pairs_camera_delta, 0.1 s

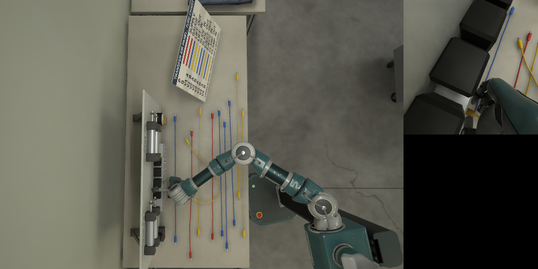R -161 284 1248, -28 59 76, 3 -78 62, 12, tips 17 28 107, 17 67 108, 6 44 74, -10 40 66, -21 39 59. Camera 1320, 0 -7 -100

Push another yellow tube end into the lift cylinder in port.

position x=+9 y=-14 z=-11 rotation rx=+1.0 ry=+0.1 rz=+1.0 grip=-1 thumb thumb_x=+0 thumb_y=+0 thumb_z=+0 index index_x=+0 index_y=+0 index_z=+0 middle middle_x=+0 middle_y=+0 middle_z=+0 ring ring_x=+0 ring_y=+0 ring_z=-1 little little_x=+0 little_y=+0 little_z=+0
